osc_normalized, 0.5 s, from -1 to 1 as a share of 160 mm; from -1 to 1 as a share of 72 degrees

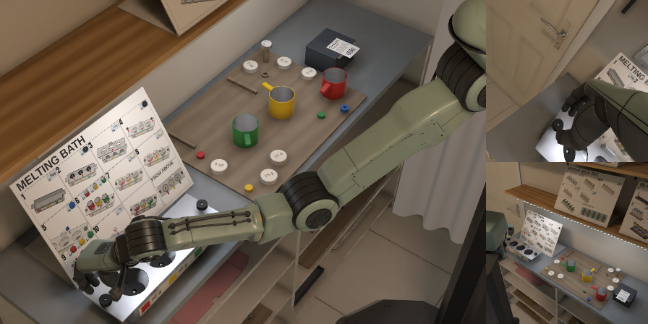R 820 226 106, 0 0 -100, 91 -42 0, 40, tips 19 27 148, 31 85 149, 8 86 149, -14 49 79. Base. Camera 479 1081 1422, 3 -69 -72, -100 -4 0

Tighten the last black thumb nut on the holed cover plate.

[0.001, 0.004, -0.046, 0.004, 0.001, 0.364, 0.30, 0.000, 0.000, 0.000, 0.000, 0.000, 0.000, 0.000, 0.000, 0.000, 0.000, 0.000, 0.000, 0.000, 0.000, 0.000]
